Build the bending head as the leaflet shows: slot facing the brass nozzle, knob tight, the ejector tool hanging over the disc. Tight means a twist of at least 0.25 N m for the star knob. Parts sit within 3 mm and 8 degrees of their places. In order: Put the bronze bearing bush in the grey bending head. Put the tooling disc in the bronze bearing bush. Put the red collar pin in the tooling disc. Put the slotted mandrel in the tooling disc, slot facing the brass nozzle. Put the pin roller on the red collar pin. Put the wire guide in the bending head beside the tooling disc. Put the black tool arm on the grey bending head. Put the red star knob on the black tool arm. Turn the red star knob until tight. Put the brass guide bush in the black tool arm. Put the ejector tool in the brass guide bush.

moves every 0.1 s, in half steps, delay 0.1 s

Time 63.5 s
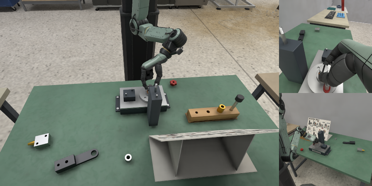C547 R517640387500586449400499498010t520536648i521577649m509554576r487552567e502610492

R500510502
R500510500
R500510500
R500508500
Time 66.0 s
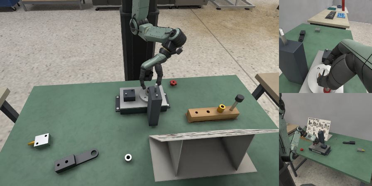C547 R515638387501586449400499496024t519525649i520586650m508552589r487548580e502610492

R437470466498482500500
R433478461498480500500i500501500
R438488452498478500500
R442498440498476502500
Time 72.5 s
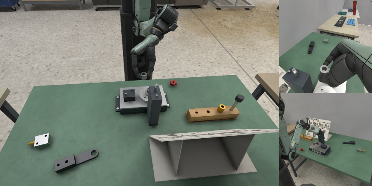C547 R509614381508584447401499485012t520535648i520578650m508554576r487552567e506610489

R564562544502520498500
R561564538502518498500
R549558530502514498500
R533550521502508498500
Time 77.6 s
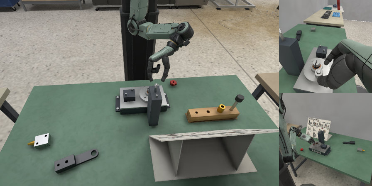C547 R525635398499585447400500502023t519527649i520586650m508552589r487549579e499610491

hold
hold
hold
Rt500495501i500507501m500500507
Rt500482502i502517502m499504526
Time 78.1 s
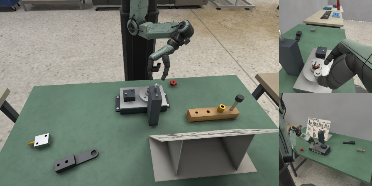C547 R526634398499585447400500502023t519527649i520586650m508552589r487549579e499610491

Rt500470501i505527501m498530551
Rt501468498i508528498m497565551
Rt501478497i507519498m501560531
Rt500489497i506512497m503543508
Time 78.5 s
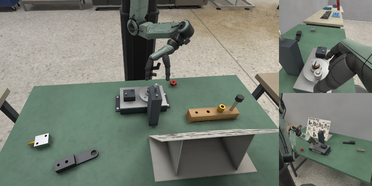C547 R526634398499585447400500502080t519498650i525614652m505581642r487549579e499610491

Rm503518500
hold
Rt500499500
hold
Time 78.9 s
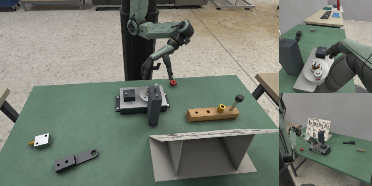C547 R526634398499585447400500502115t519487647i531625649m508625650r487549579e499610491

hold
R482496491500504502500t500502501i500499501m500499500
R463492481500510502500i500497501
R441490468500516500500t500502501i500496502
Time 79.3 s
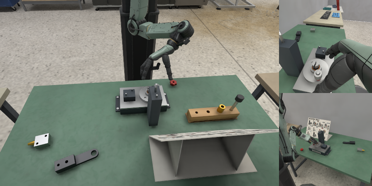C547 R524634398497585447400499504115t519487648i531626649m508625650r487549579e499610491

R423488459500522500500t500507502i500493501m500496500r500500498
R414486455500524500500t500503501i500498500m500498500r500500501
R410484453498526500500r500500501
R410482453498526502500t500504501i500498500m500497500r500500499
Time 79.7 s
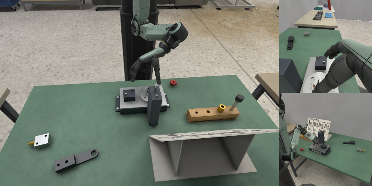C547 R508632389491585448402500518109t520492649i531619650m508622650r487549578e505610489

R410482451500526502500t500502500i500497500r500499500
R410484451500526502500t500503500i500497500m500496500
R408484450498526502500t500501499i500497500m500495500r500500501
R408484450498526502500t500502499i500497500
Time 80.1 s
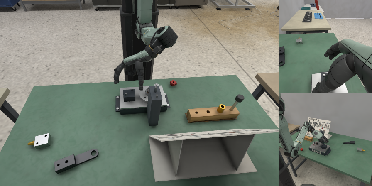C547 R488628378481585451407501536104t520495649i531617650m508619650r487548579e510611477

R410484451500528502500t500503500i500496500m500495500
R408484452500528502500t500504500i500497500m500496500
R408486454500526502500i500499500m500498500
R405490460500526502500t500500499m500499500
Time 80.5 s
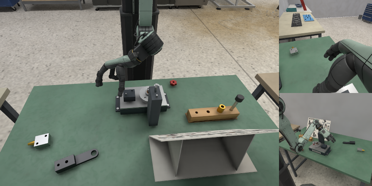C547 R467625368472585455416501554095t520498649i530612650m508613650r487548580e510609460

R401492466500528502500t500502500i500496500m500496500
R399496472498528502500t500505500m500495500
R399498478498528502500t500506500i500496500m500495500
R399502484500526502500t500505500i500496500m500495500
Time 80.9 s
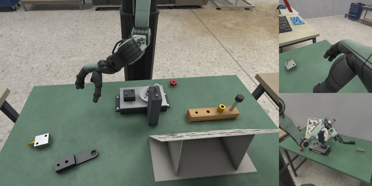C547 R445623360463585462429500570089t520501649i530609650m508609650r487548580e504604444

R396506490500526502500t500505500i500496500m500495500
R396512498500526500500t500505500i500496500m500496500
R398514504500526500500t500502500i501500500m500499500
R406514508498524502500t500506500i500498500m500497500r500500498
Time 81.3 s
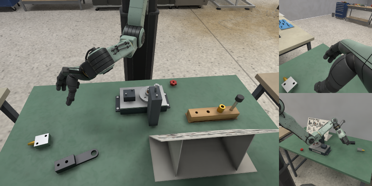C547 R422625358456585470444500583077t520508649i530604650m508603650r487548580e493597432

R416514509498522502500t500502500i500498500m500497500r500500501
R440510508500516500500t500503500i500496500r500500501
R462506505500510500500t500502500i500499500r500500501
R484502503t500507500i500498500m500497499r500500498
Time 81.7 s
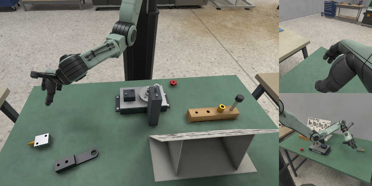C547 R403628360451584477458500591070t520512649i531602650m508600650r487548580e484590424

Rt499500500m500499500r500500499
R502500500r500500501
Ri500499500m500501500r500500501
B501500500
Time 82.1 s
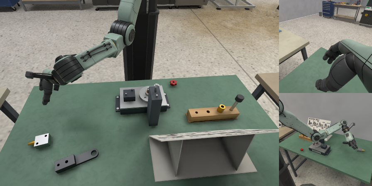C547 R401628361451584478460500592067t519514649i531600650m508599650r487548579e482589424

B508500500
B521500500
B535500500
B544500499
